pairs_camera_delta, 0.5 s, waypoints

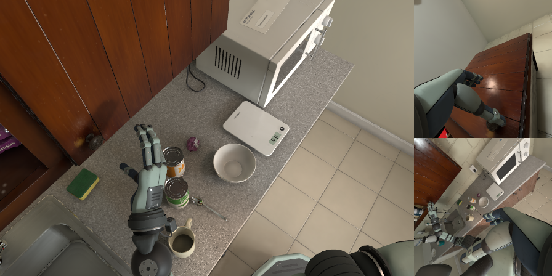R 542 -84 406, -82 56 -7, -21 -19 96, 81, tips 13 -10 103, 18 89 104, 3 90 105, -11 90 102. L -133 21 560, -57 -70 44, -55 72 43, 81, tips 13 10 103, 18 -89 104, 3 -89 105, -11 -90 102. Camera 1020, 2 -49 -87

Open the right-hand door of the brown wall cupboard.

R: position x=+1 y=+0 z=+0 | L: position x=-32 y=+28 z=-27 rotation rx=-0.8 ry=-13.2 rz=-8.0
